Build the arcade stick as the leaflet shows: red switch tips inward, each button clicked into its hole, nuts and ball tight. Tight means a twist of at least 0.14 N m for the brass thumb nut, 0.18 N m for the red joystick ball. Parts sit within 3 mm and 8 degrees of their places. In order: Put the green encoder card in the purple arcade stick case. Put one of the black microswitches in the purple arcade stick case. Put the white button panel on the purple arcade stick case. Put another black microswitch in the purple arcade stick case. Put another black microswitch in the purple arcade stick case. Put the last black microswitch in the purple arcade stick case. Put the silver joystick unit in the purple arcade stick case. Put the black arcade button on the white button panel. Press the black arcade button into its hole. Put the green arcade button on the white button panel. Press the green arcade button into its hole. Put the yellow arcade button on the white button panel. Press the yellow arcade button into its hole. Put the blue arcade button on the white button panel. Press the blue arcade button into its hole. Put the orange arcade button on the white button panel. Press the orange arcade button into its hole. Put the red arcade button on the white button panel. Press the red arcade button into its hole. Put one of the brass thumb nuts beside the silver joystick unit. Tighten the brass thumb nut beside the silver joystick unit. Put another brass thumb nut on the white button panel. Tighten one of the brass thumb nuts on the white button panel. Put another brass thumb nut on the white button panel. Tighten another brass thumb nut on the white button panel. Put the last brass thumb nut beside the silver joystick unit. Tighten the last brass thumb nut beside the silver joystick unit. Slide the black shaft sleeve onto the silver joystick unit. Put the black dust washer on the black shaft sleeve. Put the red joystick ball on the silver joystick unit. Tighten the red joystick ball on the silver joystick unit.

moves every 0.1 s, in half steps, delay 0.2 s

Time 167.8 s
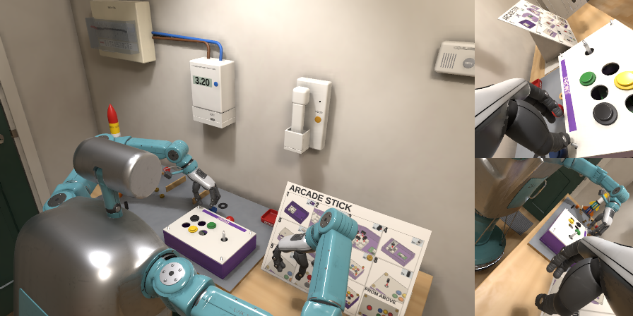C528 R535675419500600500424500565037t516520624i524573625m507573625e528653347 L473686517500600499404500529030t515476624i524430625m506430625e379640536

L514538541t500504500i500496500m500496500e514522500
L508530524502502499500i500498500m500498500
L504518510
hold
hold
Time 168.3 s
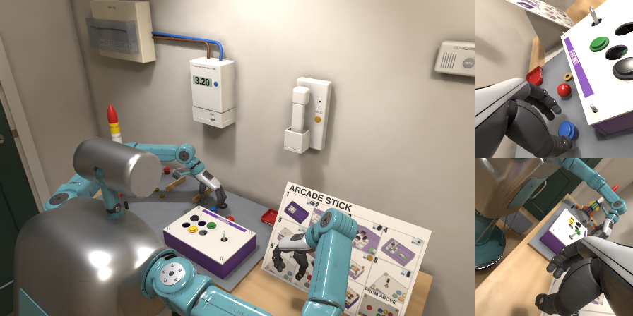C528 R535675419500600500424500565037t516520624i524573625m507573625e528653347 L476695527500600500406500533039t515480624i524426625m506426625e383646536

hold
L500514500
L501528502
L501530502
L501524502
L500514500
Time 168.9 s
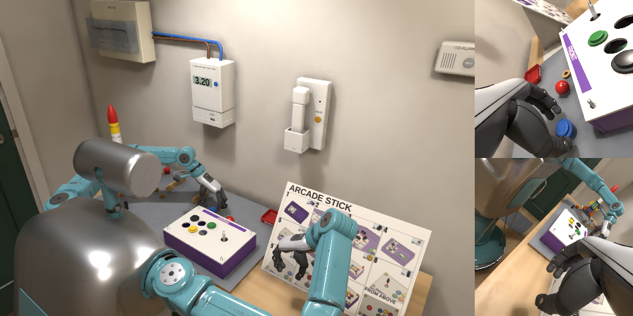C528 R535675419500600500424500565037t516520624i524573625m507573625e528653347 L476698527500600500406500533039t515480624i524426625m506426625e383648537

hold
hold
L500500500t500497500i500503500m500503500
Lt500495500i500505500m500505500
Li500505500m500505500
Lt500496500i500505500m500505500
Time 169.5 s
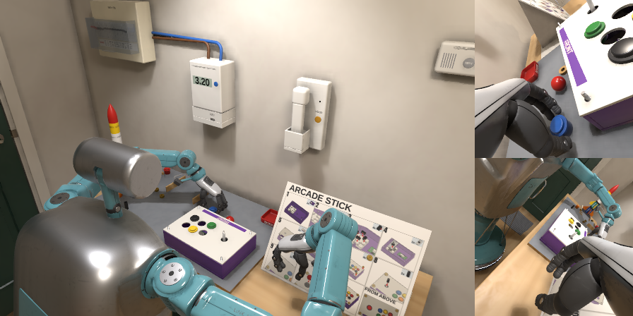C528 R535675419500600500424500565037t516520624i524573625m507573625e528653347 L476701527500600500406500533034t515478624i524429625m506429625e383649537

Lt500496500i500505500m500505500
Lt500501500i500503500m500500499
Lt500495499m500502499
Lt501490498i499503499m500504499
Lt501488497i499504498m500505498
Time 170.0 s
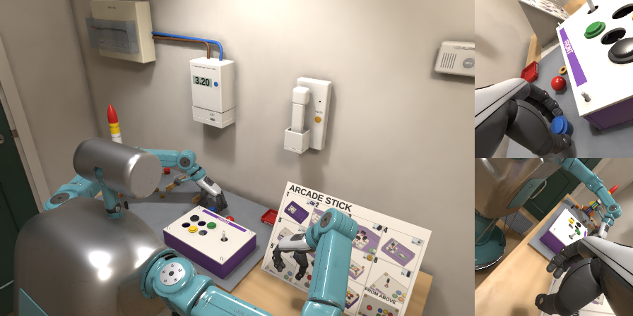C528 R535675419500600500424500565037t516520624i524573625m507573625e528653347 L476701527500600500406500533029t515477624i524433626m506432625e383649537

Lt501491498m500504499
Lt501491498i499505499m500505498
hold
hold
L501476497500502500500
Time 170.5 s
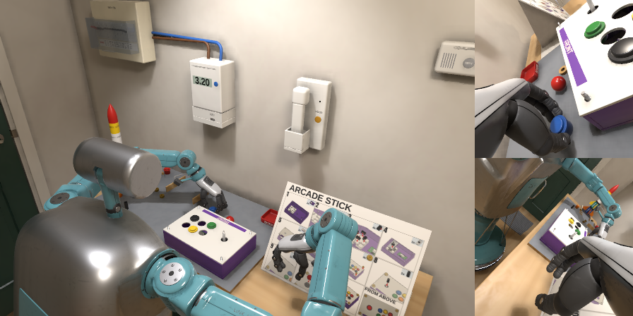C528 R535675419500600500424500565037t516520624i524573625m507573625e528653347 L476701527500600500406500533027t515475624i524433625m507432625e383649537

L498450489500506500500
L496432467500516500500e502466496
L494430445500528500500e508468495
L493436433500534500500e515474493
L492450432500536500500t500489498i500506499m500506499e519482493
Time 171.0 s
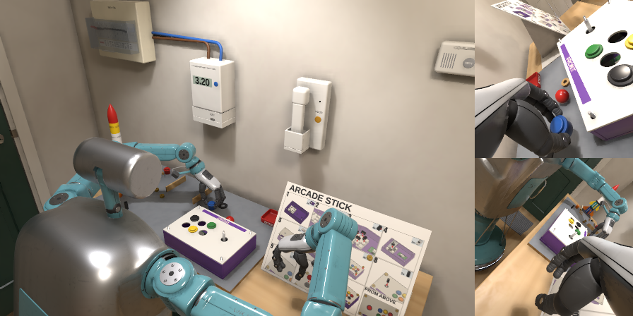C528 R535675419500600500424500565037t516520624i524573625m507573625e529653347 L475688521500600500410500544027t515475624i524433625m507432625e384644536

L492470432498538501500t501488497e522490493
L492488432498538501500
L492496432500536500500i499506498m499507498
L490498431500536500500t501488497
L491496430498536501500
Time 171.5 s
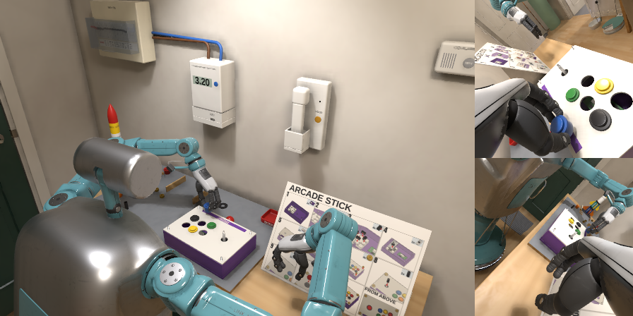C528 R535675419500600500424500565037t516520624i524573625m507573625e529653347 L473681502500600500430500571027t515474624i524433626m507432626e389642534

L492496432498536501500t501487497
L492498432500536500500e536498487
L492500434500534500500e534496486
L494510449500526500500
L496518467498518501500
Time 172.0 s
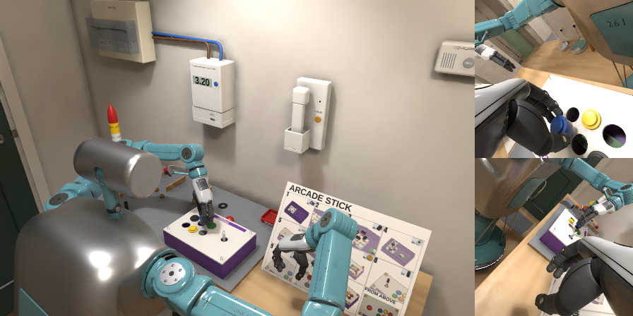C528 R535675419500600500424500565037t516520624i524573625m507573625e529653347 L471680484500600500457500590026t515474624i524433625m506433626e398642531

L498514485
L500504496500502500500
hold
hold
L501504502
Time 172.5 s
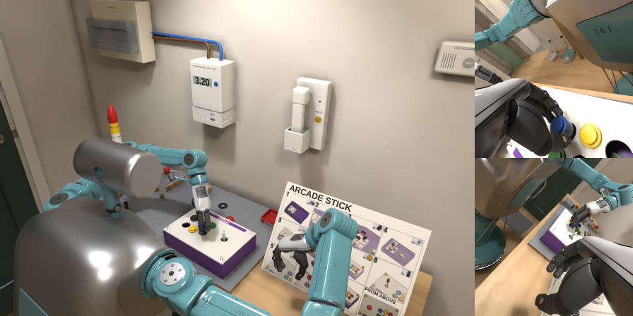C528 R535675419500600500424500565037t516520624i524573625m507573625e529653347 L471682479500600500465500594026t515474624i524433625m506433626e401644530

L501508502
L501512502
L500516500
L500518500
L500516500
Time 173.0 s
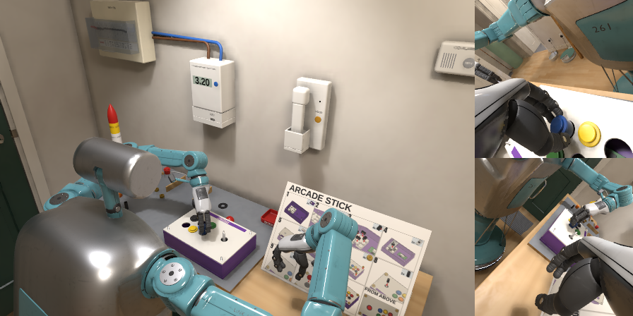C528 R535675419500600500424500565037t516520624i524573625m507573625e528653347 L471685479500600500465500594026t515474624i524433625m506433626e401645531

L500510500
hold
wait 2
Lt500493499i499503500m500504499
Lt500501500i500501500m500501500
Li500499500m500499500
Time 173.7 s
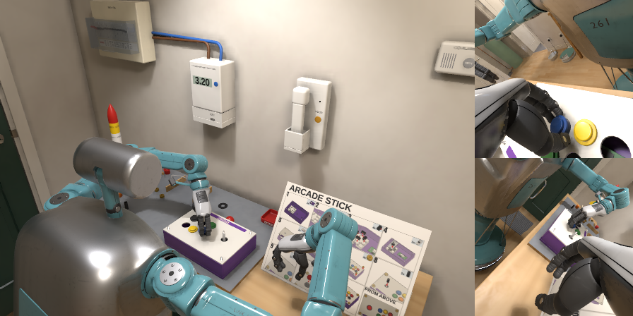C528 R535675419500600500424500565037t516520624i524573625m507573625e528653347 L471687479500600500465500594026t515474624i524433625m506433626e401646531

Lt500501500i500498500m500498500
Lt500501500i500497500m500497500
Lt500502500i500497500m500497500
hold
Lt500501500
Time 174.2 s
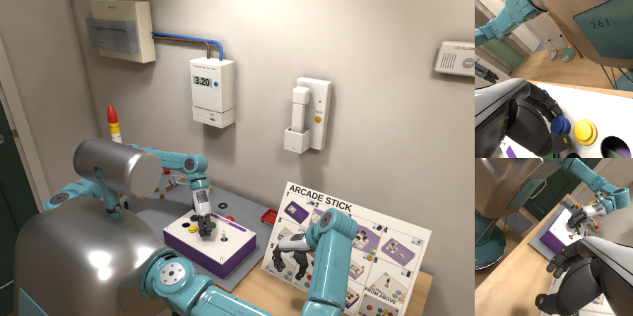C528 R535675419500600500424500565037t516520624i524573625m507573625e528653347 L471687479500600500465500594032t515477624i524430626m506430626e401646531

Lm500499499
Lm500500499
L500498500t500499500i500501500m500501500
L500492500
L500488500t500495500i499505500m500505500
L500490500t500498500i499502500m500501500
L500492500t501493499i499504499m500503499
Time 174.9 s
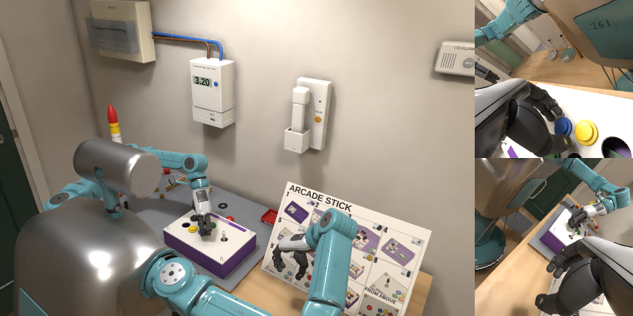C528 R535675419500600500424500565037t516520624i524573625m507573625e528653347 L471685479500600500465500594029t515475624i524432626m506431625e401646531

Lt500501500i500501500m500501500
Lt500496499i500503499m500503499
Lt500500501i501501500m500502500
Lt500497500i500504500m500504500
Lt500497501m500504501
Lt500496500i500503500m501504500
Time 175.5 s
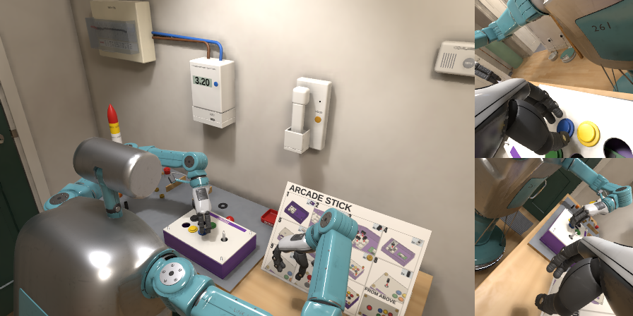C528 R535675419500600500424500565037t516520624i524573625m507573625e528653347 L471685479500600500465500594021t515472624i524436625m506435625e401645531

Lt500496499m500501499
Lt500498500i500501500m500502500
Lt500497499m500502500
L500506500t500493498i499503499m500504499
L500510500t500501500i500501500m501500500
L500512500m500499500
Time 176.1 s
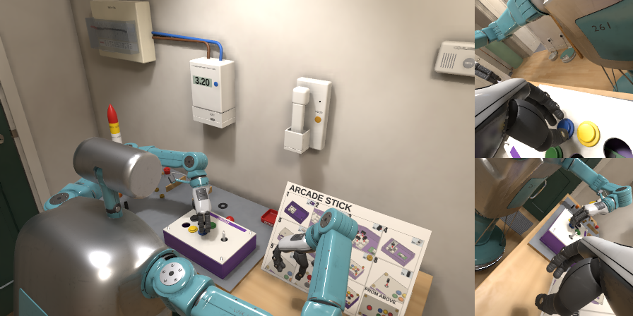C528 R535675419500600500424500565037t516520624i524573625m507573625e528653347 L471685479500600500465500594013t515467624i524439625m506439625e401646531

L500512500i501499501m500498501
L498512501
L499514503
Lt500504502
Lt500505502
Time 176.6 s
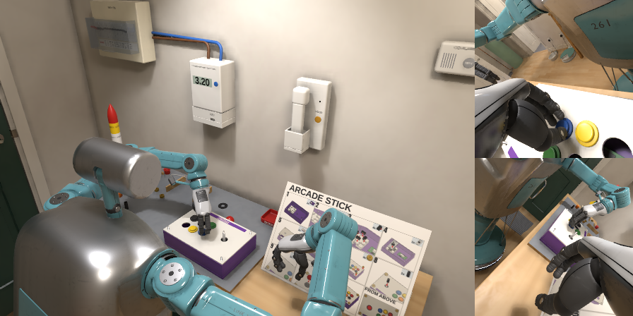C528 R535675419500600500424500565037t516520624i524573625m507573625e528653347 L471686479500600500465500594011t515464623i524439626m506438625e401646531

Lt500506503
Lt500507503
L500510500t499508502
L499488503e497488499
L492466510500498500500t500510502i500499500m500499500e489476502
L464458530500492500500t500504500e457480515
L436468552500484500500t501499499i500498500m500499500e418488528
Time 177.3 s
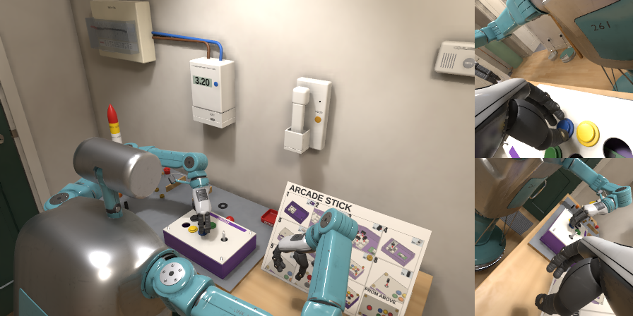C528 R535675419500600500424500565037t516520624i524573625m507573625e529653347 L470682481500600500463500593019t515473626i524438626m506438625e400644531

L421482566500480500500m500499500e396496530
L418492568498480501500i500498500m500498500e390506524
L416498569498478501500e386508515
L416502569500478500500t500502500i500498500m500498500e386510506
L416504569501480502500m500498500e392510497
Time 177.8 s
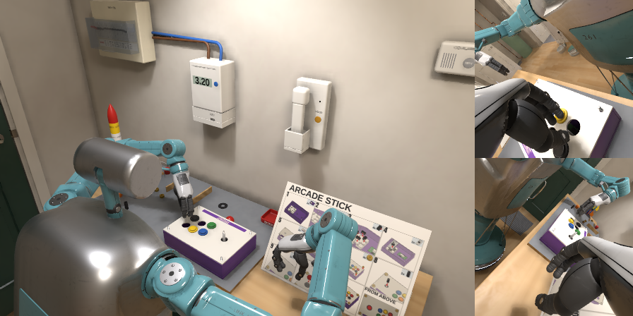C528 R535675419500600500424500565037t516520624i524573625m507573625e528653347 L450678496500600500448500586019t515470625i524436626m506436625e373643537

L416506569499480503500i500498500m500498500
L416506569499478503500t500502500i500498500m500498500
L416508569500478500500
L416508569500480500500t500502500i500498500m500498500
L417508571501480502500
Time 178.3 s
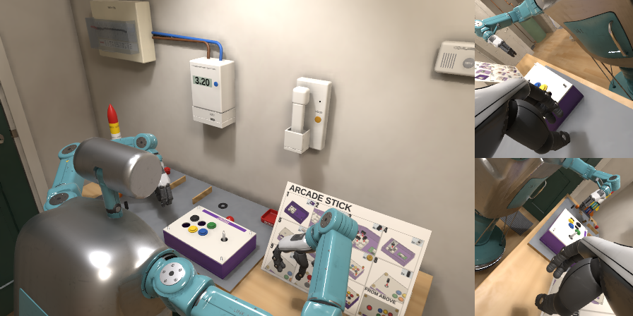C528 R535675419500600500424500565037t516520624i524573625m507573625e528653347 L427680515501600500432501573025t515473625i524433626m507433625e344648533

L417510571501478502500t500502500i500498500m500498500
L416512569501478502500
L416514569501480502500t500502500i500498500m500498500
L418516568501480502500t500502500
L418516568499480503500t500503500i500497500m500498500
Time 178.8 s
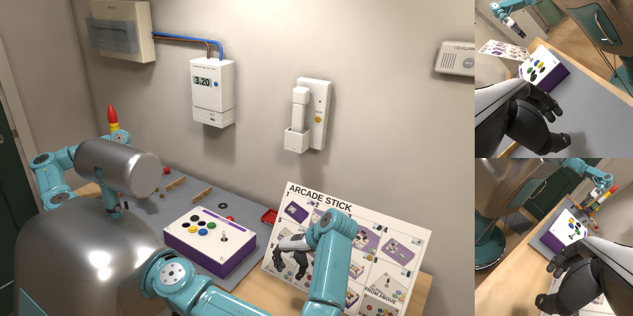C528 R535675419500600500424500565037t516520624i524573625m507573625e528653347 L402683535501600500418500557030t515476625i524431626m507430625e324652523

L419516570501478502500t500502500i500498500
L417518571500478500500t500502500i500498500m500498500
L418520568500480500500t500502500m500498500
L425524561501482502500i499498500m500498500
L437528554501484502500t500502500
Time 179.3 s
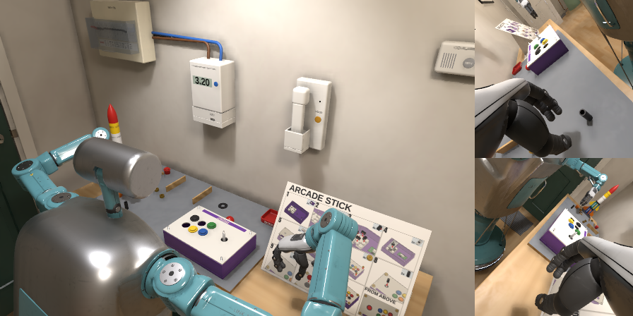C528 R535675419500600500424500565037t516520624i524573625m507573625e528653347 L382687552501600499409501542035t515478624i524428626m507428625e315653515

L455530538501488502500i500499500m500499500
L473532521501492502500
L489520509
hold
hold
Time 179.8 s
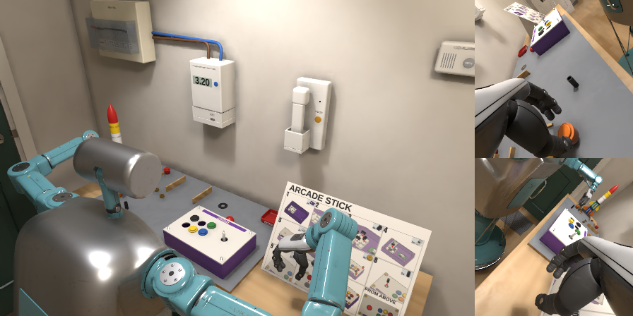C528 R535675419500600500424500565037t516520624i524573625m507573625e528653347 L371695561500600500406500533039t515480624i524427626m507426625e314654513

hold
L505514504
L507528507
L506530506
L501524502
L500516500
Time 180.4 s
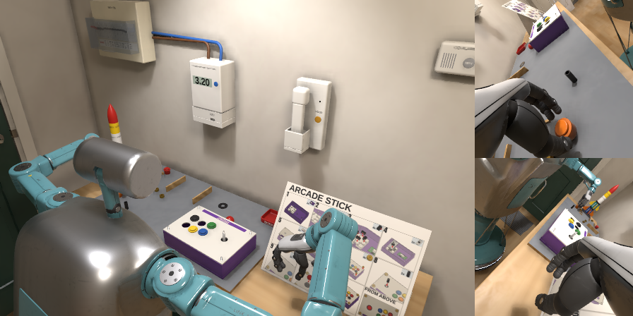C528 R535675419500600500424500565037t516520624i524573625m507573625e529653347 L372700562500600500406500533039t515480624i524427626m507426625e314654513

hold
hold
Lt501496500i500504500m500503500
Lt501494500i500506500m500505500
Li500506500m500505500
Lt500495500i500506500m500505500
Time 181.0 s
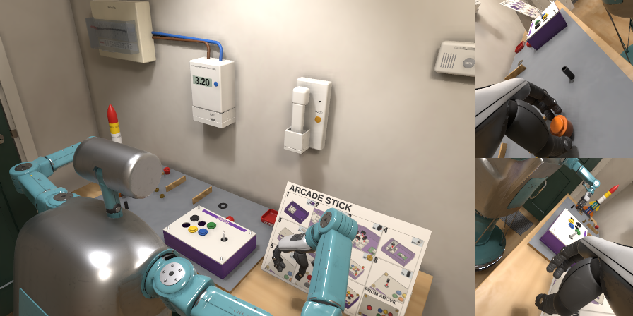C528 R535675419500600500424500565037t516520624i524573625m507573625e529653347 L372701562500600500406500533035t515478624i524429626m507428625e314654513

Lt500501500i500502500m500506500
Lt500495499i499503499m500502499
Lt501489497i499505498m500503498
Lt501484496i499506498m499504498
hold
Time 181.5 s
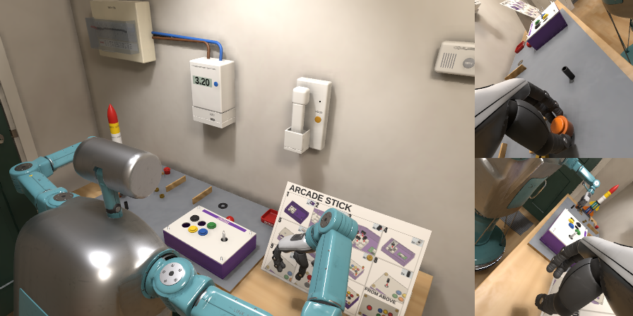C528 R535675419500600500424500565037t516520624i524573625m507573625e529653347 L372701562500600500406500533028t515476625i524433626m507433626e314654513

Li499507498m500506498
Lt501487497i499508498
hold
hold
L503474498500502500500
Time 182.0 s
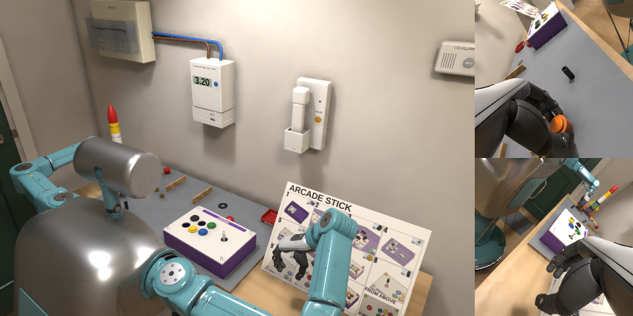C528 R535675419500600500424500565037t516520624i524573625m507573625e529653347 L372701562500600500406500533027t515474624i524433625m507432625e314654513

L511450491500504500500
L539448471500512500500
L566458451500520500500
L581464442500526500500
L585470437500528500500
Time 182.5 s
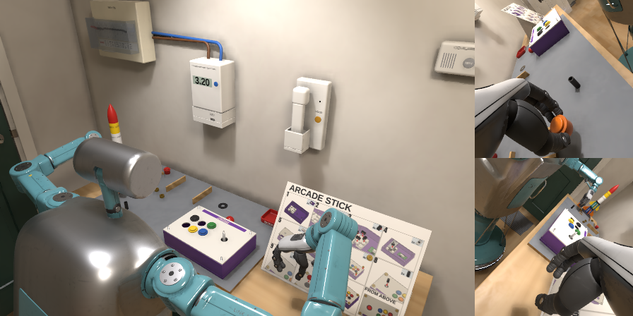C528 R535675419500600500424500565037t516520624i524573625m507573625e528653347 L378692558500600500408500539027t515474624i524433625m507432625e316654515

L587476436499528498500
L589478435499528498500
L589480435498528501500e553494540
L589482435500526500500
L589484435499526498500
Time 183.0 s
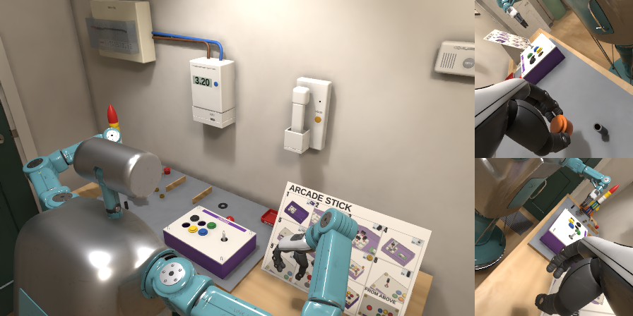C528 R535675419500600500424500565037t516520624i524573625m507573625e529653347 L401685541500600501421499561027t515474624i524433625m507432625e327653525

L588486433499528498500
L589486435499528498500
L589486435499528498500e593488531
L589488435500528500500e599486525
L589490435500528500500e606488518
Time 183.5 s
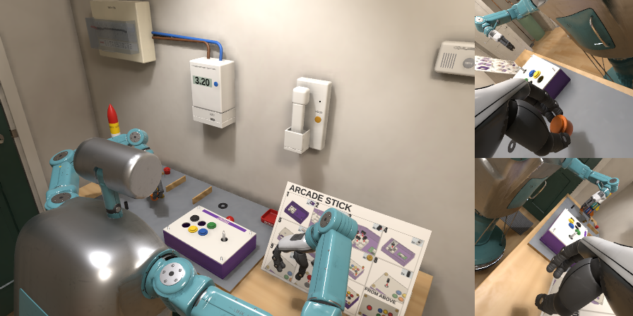C528 R535675419500600500424500565037t516520624i524573625m507573625e529653347 L425681523500600500439500579027t515474624i524433625m507432625e349651535

L589494435499528498500e608492510
L589494435499528498500e610494502
L589494435500528500500e613494493
L589496435500528500500e614490483
L582504439499526498500e603494476
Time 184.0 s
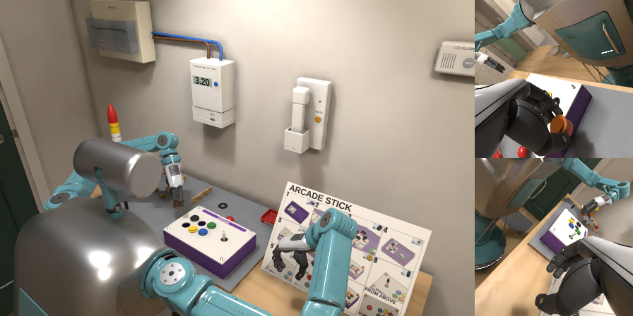C528 R535675419500600500424500565037t516520624i524573625m507573625e529653347 L450678506500600500462500592027t515474624i524433625m507432625e380649537

L572510445499522498500
L549520462499514498500
L528528480502508499500
L512520493
hold
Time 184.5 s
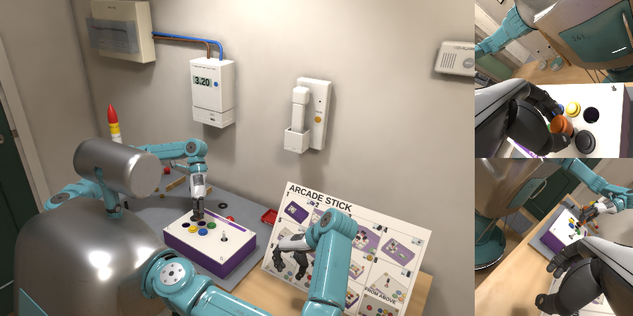C528 R535675419500600500424500565037t516520624i524573625m507573625e529653347 L468681492499600500480500598027t515474624i524433625m507432625e401649531

L500500500499500498500
hold
hold
L498502501
L499504503
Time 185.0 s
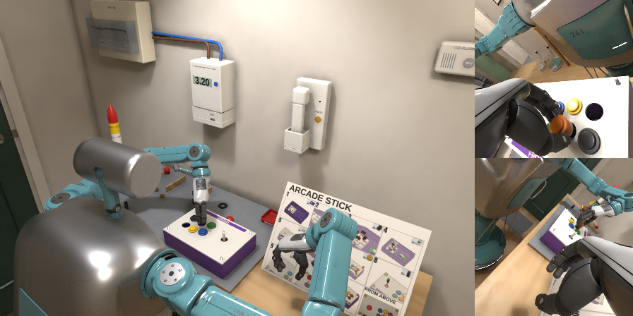C528 R535675419500600500424500565037t516520624i524573625m507573625e529653347 L469683492500600500482500598027t515474624i524433625m507432625e401650531

L499506503
L501506502
L500508500
L500512500
L500516500t502487497
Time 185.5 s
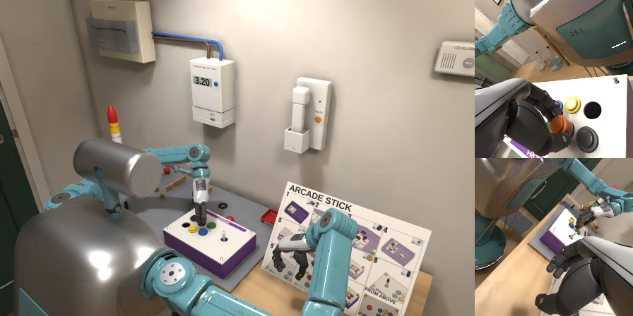C528 R535675419500600500424500565037t516520624i524573625m507573625e528653347 L469684492500600500481500598027t515474624i524433625m507432625e400651531

L500514500
L500508500
hold
hold
Lt501490498i499505499m499504499
